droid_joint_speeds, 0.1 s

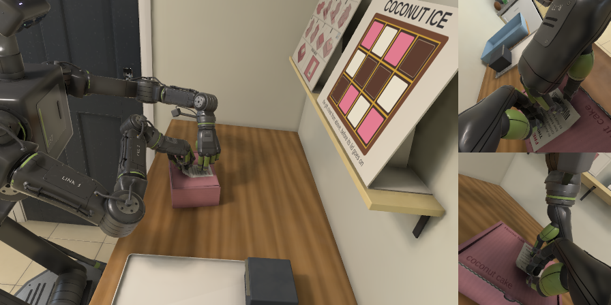R joints 61 13 -75 115 14 -97 74, 465 48 103, 26 5 -96, 95 13 27, 4, tips 14 37 125, 24 55 125, 6 56 126, -10 43 56, -22 41 51. L joints 74 26 -69 77 93 -74 -40, 529 54 95, 1 8 -100, -8 99 8, 0, tips 15 -43 124, 23 -51 124, 7 -49 125, -10 -42 57, -22 -42 52. Torso joints 409. Base. Camera 445 -849 706, 16 84 -51, 99 -13 10

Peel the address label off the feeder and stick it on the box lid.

[0.00, 0.00, -0.01, 0.01, 0.00, -0.01, 0.01, 0.63, 0.010, -0.102, -0.002, 0.000, 0.079, 0.000, 0.000, 0.097, -0.001, 0.010, -0.030, 0.020, 0.003, -0.021, 0.023, 0.00, 0.01, 0.00, 0.02, 0.00, 0.00, 0.01, 1.00, 0.000, 0.000, 0.000, 0.000, 0.000, 0.000, 0.000, 0.000, 0.000, 0.000, 0.000, 0.000, 0.000, 0.000, 0.000, 0.001, 0.000, 0.000, 0.00]
